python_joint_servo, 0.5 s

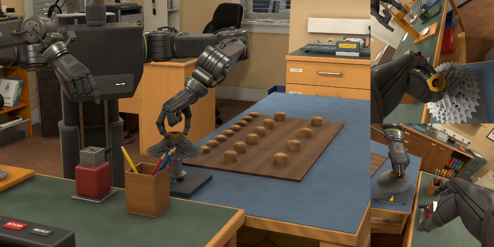R joints 109 56 -93 111 96 -59 40, 510 -134 247, -12 27 -96, 92 39 0, 48, tips 12 -2 105, 12 80 105, 5 37 62, -8 34 55, -18 32 50. L joints 97 32 -97 74 129 -69 -64, 557 81 147, 0 1 -100, 15 99 1, 39, tips 13 -14 104, 20 -65 106, 5 -65 105, -9 -36 47, -18 -35 43. Torso joints 704. Base. Camera 1916 -417 557, -90 35 -26, 36 93 -1
right.servo_j([1.895, 0.984, -1.616, 1.934, 1.673, -1.026, 0.697])
right.gripper.move(0.048)
right.move_thumb(0.012, -0.002, 0.105)
right.move_index(0.012, 0.080, 0.105)
right.move_middle(0.005, 0.037, 0.062)
right.move_ring(-0.008, 0.034, 0.055)
right.move_little(-0.018, 0.032, 0.050)
left.servo_j([1.690, 0.555, -1.700, 1.295, 2.249, -1.208, -1.111])
left.gripper.move(0.039)
left.move_thumb(0.013, -0.014, 0.104)
left.move_index(0.020, -0.065, 0.106)
left.move_middle(0.005, -0.065, 0.105)
left.move_ring(-0.009, -0.036, 0.047)
left.move_little(-0.018, -0.035, 0.043)
torso.move(0.704)
base.move(0.000, 0.000, 0.000)

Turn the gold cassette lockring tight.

right.servo_j([1.895, 0.983, -1.616, 1.932, 1.673, -1.026, 0.695])
right.move_little(-0.017, 0.033, 0.049)
left.servo_j([2.074, 0.611, -2.170, 1.800, 1.557, -0.634, 0.587])
left.gripper.move(0.048)
left.move_thumb(0.013, -0.009, 0.104)
left.move_index(0.020, -0.070, 0.106)
left.move_middle(0.005, -0.070, 0.105)
left.move_ring(-0.009, -0.035, 0.050)
left.move_little(-0.017, -0.033, 0.047)
